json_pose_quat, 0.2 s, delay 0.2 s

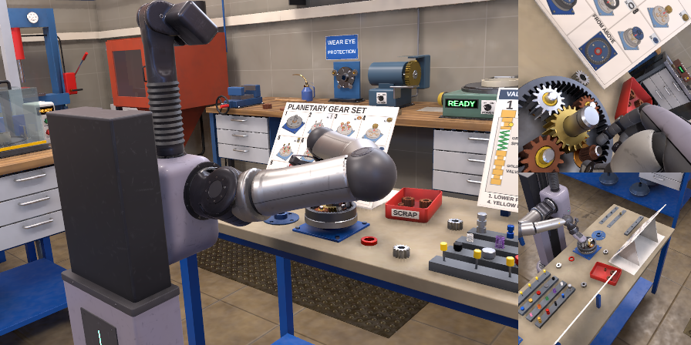R 415 -187 867, -1 0 -100, 100 0 -1, 13, tips 13 21 104, 13 57 105, 6 36 62, -8 34 56. Base. Camera -599 -863 1268, 71 66 -24, 67 -74 -6
{"arm": {"position": [0.415, -0.187, 0.867], "rotation": [0.002, -0.707, -0.707, 0.004], "gripper": 0.013, "thumb": [0.013, 0.021, 0.104], "index": [0.013, 0.057, 0.105], "middle": [0.006, 0.036, 0.062], "ring": [-0.008, 0.034, 0.056]}, "base": [0.000, 0.000, 0.000]}

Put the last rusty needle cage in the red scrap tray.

{"arm": {"position": [0.416, -0.187, 0.861], "rotation": [0.001, -0.707, -0.707, 0.003], "thumb": [0.013, 0.022, 0.104], "index": [0.013, 0.056, 0.105], "middle": [0.005, 0.036, 0.062]}}
